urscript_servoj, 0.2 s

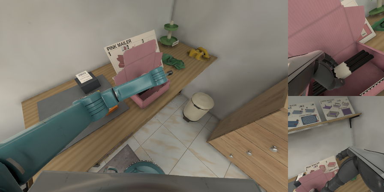R joints 118 36 -33 27 89 -98 17, 609 -338 552, -7 82 -57, 100 9 0, 96, tips 15 -12 123, 21 106 124, 4 106 125. L joints 67 -4 -67 70 10 -98 106, 601 -11 82, 18 -14 -97, -72 -69 -3, 40, tips 15 -20 124, 21 -74 125, 4 -75 125. Torso joints 254. Base. Head 2 53. Camera 165 2 540, 61 2 -79, 3 -100 0
servoj([2.0681, 0.6273, -0.5818, 0.4633, 1.5568, -1.7053, 0.3022]) # right
rq_move(0) # right
set_thumb([0.015, -0.012, 0.123]) # right
set_index([0.021, 0.106, 0.124]) # right
set_middle([0.004, 0.106, 0.125]) # right
servoj([1.1756, -0.0628, -1.1774, 1.2305, 0.1686, -1.7135, 1.8515]) # left
rq_move(149) # left
set_thumb([0.015, -0.020, 0.124]) # left
set_index([0.021, -0.074, 0.125]) # left
set_middle([0.004, -0.075, 0.125]) # left
set_torso([0.254])
set_base([0.000, 0.000, 0.0000])
set_head([0.0331, 0.9169])

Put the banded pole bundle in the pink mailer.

servoj([1.1933, -0.0487, -1.3098, 1.1681, 0.2494, -1.6190, 1.9523]) # left
rq_move(188) # left
set_thumb([0.018, -0.056, 0.111]) # left
set_index([0.020, -0.049, 0.118]) # left
set_middle([0.005, -0.061, 0.121]) # left
